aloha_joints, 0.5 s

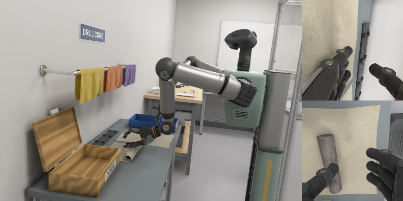R joints 112 36 -116 115 -71 10 -14, 475 -174 96, 0 0 -100, -100 -2 0, 44, tips 0 -32 145, 23 30 147, 0 30 147, -23 30 146. L joints 108 12 -147 118 -47 -66 13, 608 149 56, 88 2 -47, 47 0 88, 32, tips 0 36 142, 23 -9 156, 0 -15 157, -23 -9 155. Torso joints 698. Base. Camera 209 1459 534, 21 -96 -17, -97 -23 7
[1.890, 0.202, -2.569, 2.058, -0.815, -1.157, 0.231, 0.26, 0.000, 0.036, 0.142, 0.023, -0.009, 0.156, 0.000, -0.015, 0.157, -0.023, -0.009, 0.155, 1.959, 0.629, -2.032, 2.015, -1.235, 0.179, -0.248, 0.35, 0.000, -0.032, 0.145, 0.023, 0.030, 0.147, 0.000, 0.030, 0.147, -0.023, 0.030, 0.146, 0.698, 0.000, 0.000, 0.000]

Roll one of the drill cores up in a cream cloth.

[1.872, 0.270, -2.575, 2.011, -0.597, -1.173, -0.022, 0.28, 0.000, 0.035, 0.142, 0.023, -0.010, 0.155, 0.000, -0.017, 0.157, -0.023, -0.008, 0.155, 1.958, 0.629, -2.032, 2.015, -1.235, 0.180, -0.248, 0.35, 0.000, -0.032, 0.145, 0.023, 0.030, 0.146, 0.000, 0.030, 0.146, -0.023, 0.030, 0.146, 0.698, 0.000, 0.000, 0.000]
